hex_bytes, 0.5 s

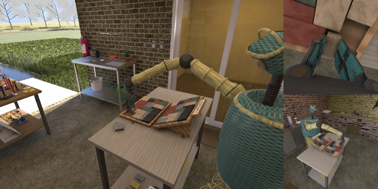R -110 693 1195, 0 100 0, -53 0 -85, 31. Base. Camera 756, -1 43 90, 100 1 0

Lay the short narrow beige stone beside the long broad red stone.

8407BA878800800800D03800800800
